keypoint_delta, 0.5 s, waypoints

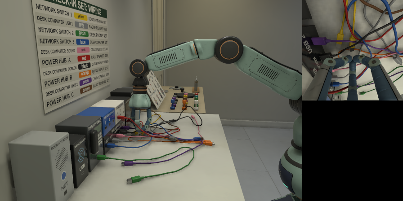R -52 340 961, -2 99 -14, 76 -8 -65, 2, tips 0 -10 146, 8 5 145, -6 4 144. Base. Camera 381, 0 22 98, 100 1 0

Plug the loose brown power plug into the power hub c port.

R503487488493500507508498494t500497501i503502501m493505504 B500500500
